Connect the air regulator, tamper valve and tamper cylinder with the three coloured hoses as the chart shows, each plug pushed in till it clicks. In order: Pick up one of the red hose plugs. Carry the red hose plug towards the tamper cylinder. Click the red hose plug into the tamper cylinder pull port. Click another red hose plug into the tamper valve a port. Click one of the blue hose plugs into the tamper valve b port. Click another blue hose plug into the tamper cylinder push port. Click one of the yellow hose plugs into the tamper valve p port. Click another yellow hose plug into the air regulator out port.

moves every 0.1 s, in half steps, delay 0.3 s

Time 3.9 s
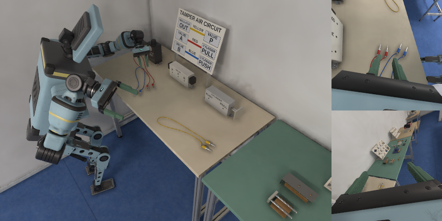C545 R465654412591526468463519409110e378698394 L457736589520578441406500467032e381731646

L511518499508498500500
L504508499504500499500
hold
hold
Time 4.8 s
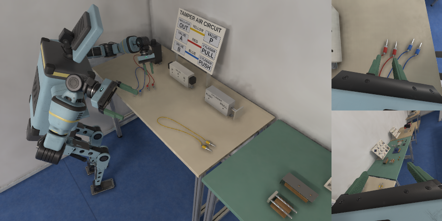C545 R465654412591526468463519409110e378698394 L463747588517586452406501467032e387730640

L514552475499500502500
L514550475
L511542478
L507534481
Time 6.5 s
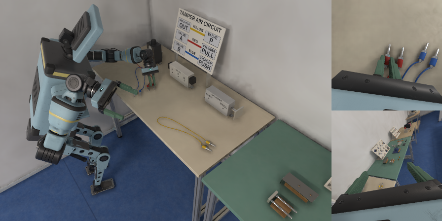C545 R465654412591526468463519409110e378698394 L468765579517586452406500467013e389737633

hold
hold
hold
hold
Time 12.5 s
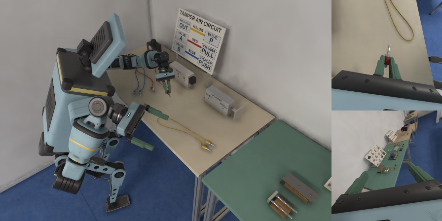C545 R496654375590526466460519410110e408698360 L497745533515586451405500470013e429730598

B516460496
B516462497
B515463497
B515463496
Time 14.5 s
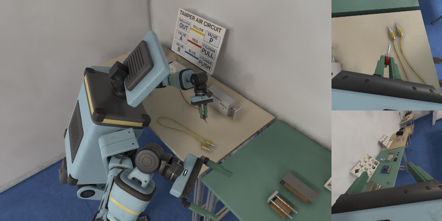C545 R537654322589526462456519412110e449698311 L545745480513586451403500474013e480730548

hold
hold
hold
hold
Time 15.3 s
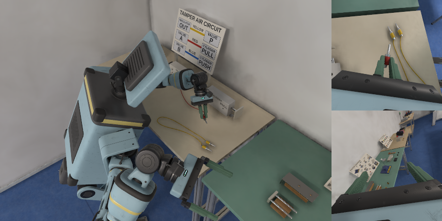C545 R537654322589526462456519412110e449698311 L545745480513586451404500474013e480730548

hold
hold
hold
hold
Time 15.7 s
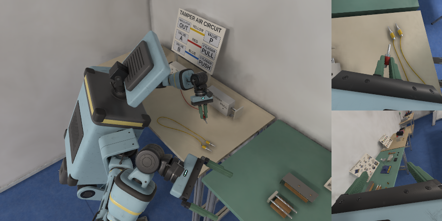C545 R537654322589526462456519412110e449698311 L545745480513586451404500474013e480730547

hold
hold
hold
hold
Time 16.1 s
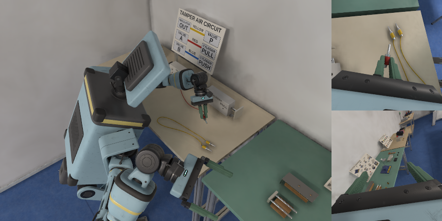C545 R537654322589526462456519412110e449698311 L545745480513586451404500474013e480730547

hold
hold
hold
hold
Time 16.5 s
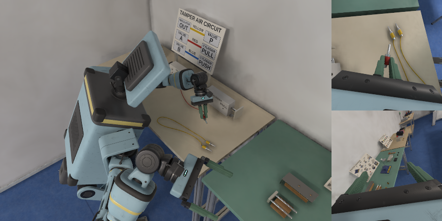C545 R537654322589526462456519412110e449698311 L545745480513586451404500474013e480730547

L502500500500494500500
L503502503500484500500
L507504504500474500500
L511504506500468500500
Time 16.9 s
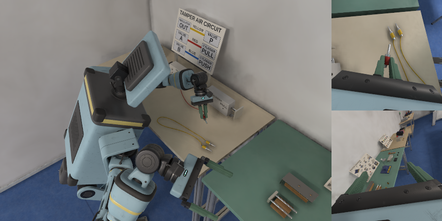C545 R537654322589526462456519412110e449698311 L545745480513586451404500474013e480730547

L511504506500464500500
L509504506500464500500
L509504506500464500500
L511504506500464500500
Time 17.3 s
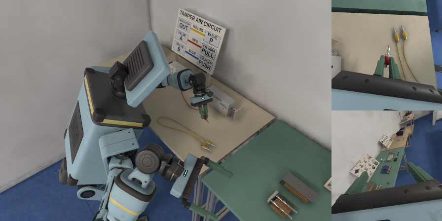C545 R537654322589526462456519412110e449698311 L547745481523586454411499455013e479732549

L511504506500464500500
L510504508502464500500
L510506508502464500500
L511506506500464498500
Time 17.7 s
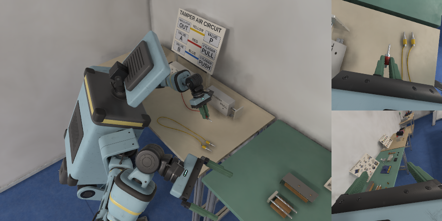C545 R537654322589526462456519412110e449698311 L549746482533586461424499435013e478732550

L509504508500464498500
L509504508500464500500
L510504508500464500500
L509504508502464500500
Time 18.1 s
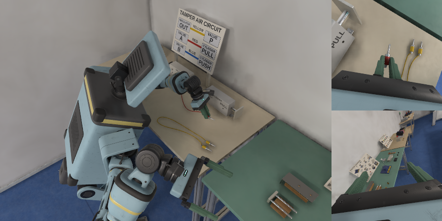C545 R537654322589526462456519412110e449698311 L551747484543586472445500417013e478733549

L509504508502464500500
L509504508500464500500
L506504509500464500500
L506504509500464500500
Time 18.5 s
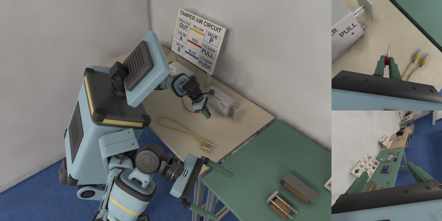C545 R537654322589526462456519412110e449698311 L553748486549586486473500404013e480733546

L506504509500462500500e510492484
L505504507500464500500e513480488
L505504507502464500500e512472490
L504504509502464500500e512468490
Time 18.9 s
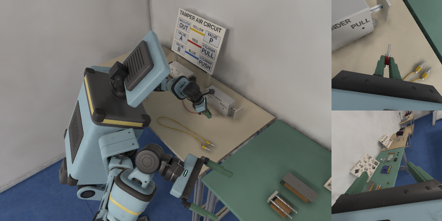C545 R537654322589526462456519412110e449698311 L555749487551586498496500400013e481733543

L504502509500464500500e513468488
L504504509500464500500e513470486
L505504507500464500500e514468484
L505502507500464500500e512468482
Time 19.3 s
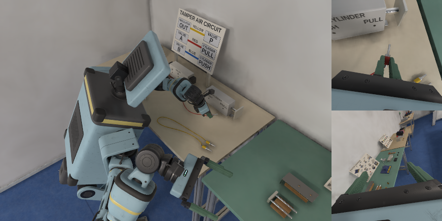C545 R537654322589526462456519412110e449698311 L556750489550586512524500403013e484728541

L504504509500464500500e510472482
L509508514500468500500e510474482
L528520524500480500500e504488491
L542526532
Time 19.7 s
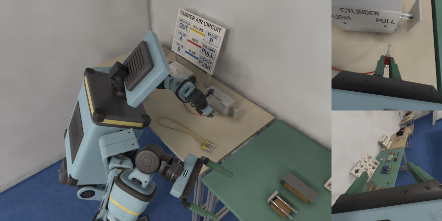C545 R537654322589526462456519412110e449698311 L557751491544586527552500415013e487720537

L540520531
L530508523
L514500511
L503498503
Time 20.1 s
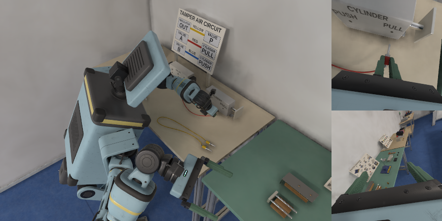C545 R537654322589526462456519412110e449698311 L562755496540586532563500422013e488718535

hold
hold
hold
hold
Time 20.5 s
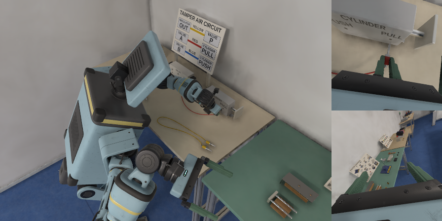C545 R537654322589526462456519412110e449698311 L566756499540586532562500422013e488718535

hold
hold
hold
hold
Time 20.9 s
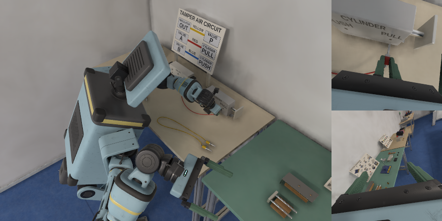C545 R537654322589526462456519412110e449698311 L566756499540586532562500422013e488718535

hold
hold
hold
hold
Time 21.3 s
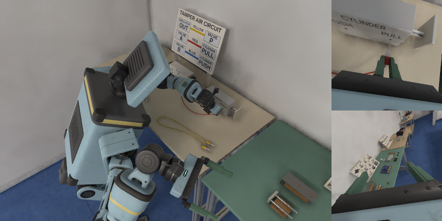C545 R537654322589526462456519412110e449698311 L566756499540586532562500422013e488718535

hold
hold
hold
hold
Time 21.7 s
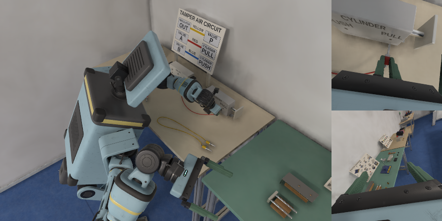C545 R537654322589526462456519412110e449698311 L566756499540586532562500422013e488718535

hold
hold
hold
hold
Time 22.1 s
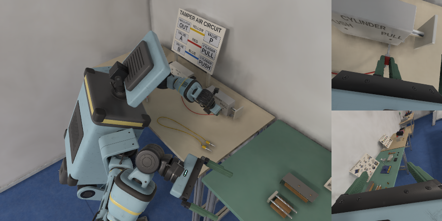C545 R537654322589526462456519412110e449698311 L566756499540586532562500422013e488718535

hold
hold
hold
hold
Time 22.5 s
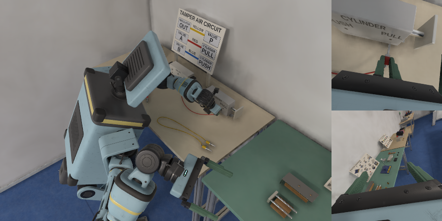C545 R537654322589526462456519412110e449698311 L566756499540586532562500422013e488718535

hold
hold
hold
hold
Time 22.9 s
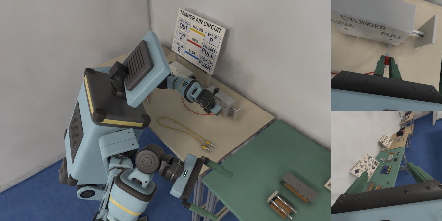C545 R537654322589526462456519412110e449698311 L566756499540586532562500422013e488718535

hold
hold
hold
hold
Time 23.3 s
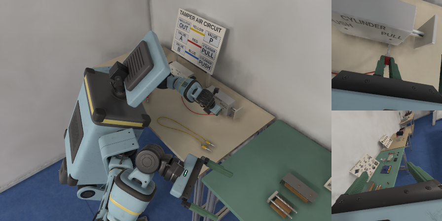C545 R537654322589526462456519412110e449698311 L566756499540586532562500422013e488718535

hold
hold
hold
hold
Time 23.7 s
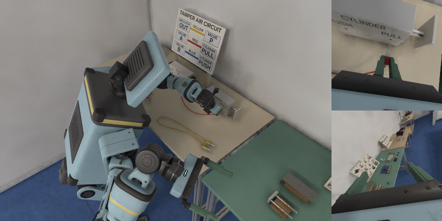C545 R537654322589526462456519412110e449698311 L566756499540586532562500422013e488718535

L503500503
L507500508
L509498508500500502500
L509498508
